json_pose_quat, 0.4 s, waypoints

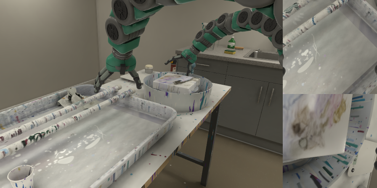R 785 -522 136, 56 17 -81, 78 23 59, 126, tips 0 -79 144, 12 74 147, -12 74 147. L 695 101 231, 39 -29 -87, -64 -77 -3, 126, tips 0 75 146, 12 -74 147, -12 -74 147. Camera 219 623 489, 54 -75 -38, -81 -59 2
{"right": {"position": [0.785, -0.522, 0.136], "rotation": [0.182, 0.566, 0.764, 0.249], "gripper": 0.126, "thumb": [0.000, -0.079, 0.144], "index": [0.012, 0.074, 0.147], "middle": [-0.012, 0.074, 0.147]}, "left": {"position": [0.695, 0.101, 0.231], "rotation": [0.071, 0.908, -0.335, 0.242], "gripper": 0.126, "thumb": [0.000, 0.075, 0.146], "index": [0.012, -0.074, 0.147], "middle": [-0.012, -0.074, 0.147]}}

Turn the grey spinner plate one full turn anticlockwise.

{"right": {"position": [0.802, -0.519, 0.131], "rotation": [0.190, 0.552, 0.768, 0.262], "thumb": [0.000, -0.079, 0.143]}, "left": {"position": [0.695, 0.101, 0.230], "rotation": [0.072, 0.908, -0.335, 0.241], "index": [0.012, -0.073, 0.146]}}
